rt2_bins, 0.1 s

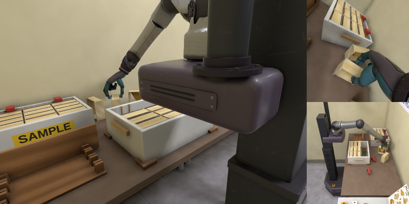R 668 -24 893, 1 3 -100, 45 89 3, 46, tips 15 16 124, 23 78 125, 6 77 125, -10 40 66, -22 39 60. Base. Camera -186 383 1145, 75 -59 -31, -63 -78 -5

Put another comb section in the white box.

0 128 128 128 128 128 128 158 128 128 128 128 128 128 128 128 128 128 128 128 128 128 128 128 128 128
